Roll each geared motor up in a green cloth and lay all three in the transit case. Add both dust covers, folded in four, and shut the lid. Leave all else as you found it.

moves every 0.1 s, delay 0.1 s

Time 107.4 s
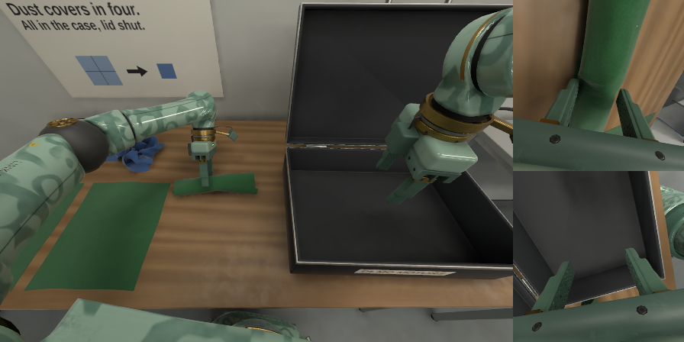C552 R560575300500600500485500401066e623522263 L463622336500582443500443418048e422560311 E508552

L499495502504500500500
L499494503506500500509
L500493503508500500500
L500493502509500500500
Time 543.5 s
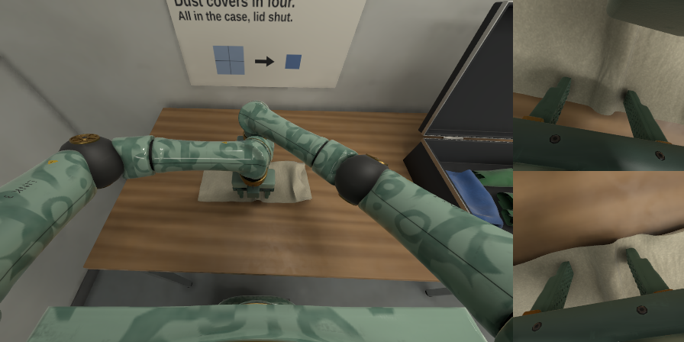C554 R499637350500600500600500497068e548574298 L499635324501599511600500497068e429567302 E500554

hold
L499503500
R501503500
R501503500500500500494 L500504500500500500494
R501504500
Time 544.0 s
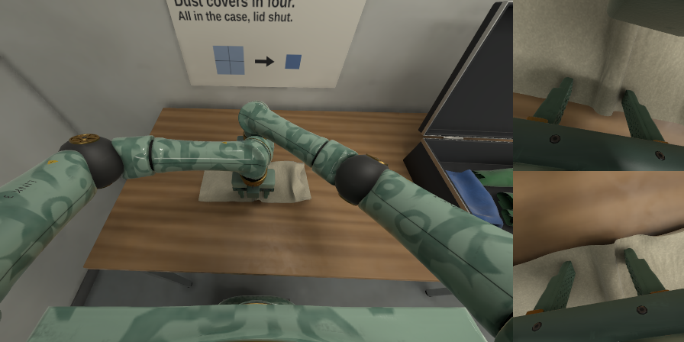C554 R499637350500600500600500497063e548574298 L499635324501599511600500497063e429567302 E500554

hold
L500503500
R501504500500500500495 L499503500500499500495
hold
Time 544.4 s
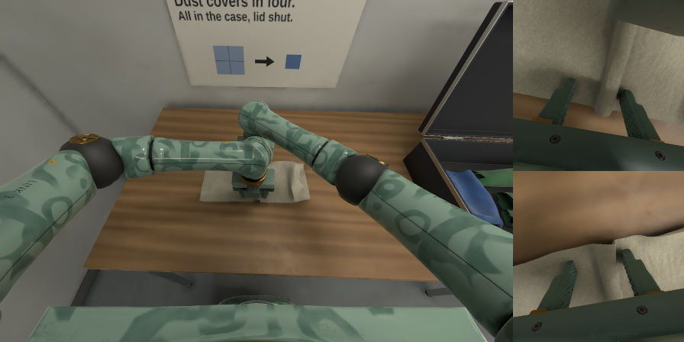C554 R499637350500600501600500497052e548574298 L499635324501599511600500497052e429567302 E500554

R501503499
L500504500
R501504500499500500494 L500504500499500500494
hold
L499503500500500500500
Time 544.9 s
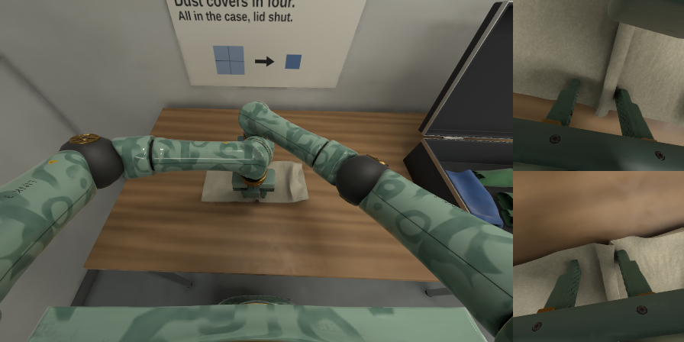C554 R499637350500600501600500497047e548575298 L499635324501599511600500497047e429567302 E500554

hold
R501503500500500500495 L500504500500500500495
hold
hold
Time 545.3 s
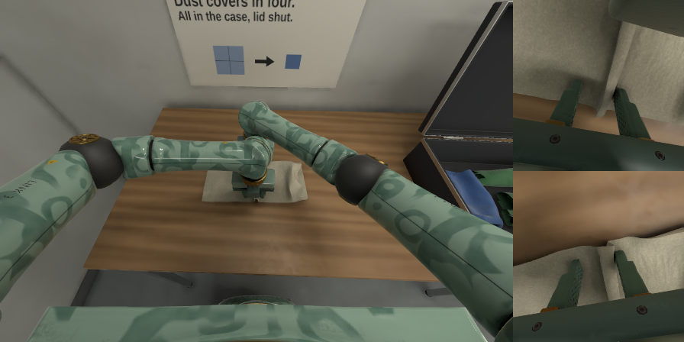C554 R499637350500600500600500497042e548574298 L499635324501599511600500497042e429567302 E500554

R500504500 L499503499
hold
L500503500
R501504499
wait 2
